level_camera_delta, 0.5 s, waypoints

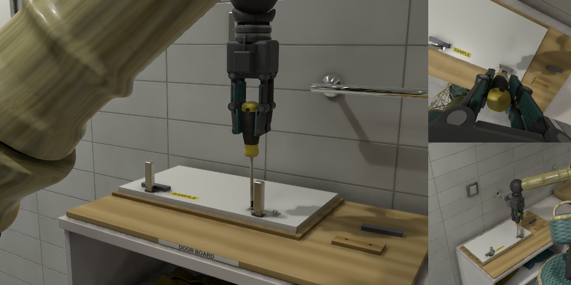R 68 142 838, 0 100 1, 89 0 -46, 31. Camera 344, 0 21 98, 100 0 0

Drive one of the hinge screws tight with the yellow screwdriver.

R500501505500622501491
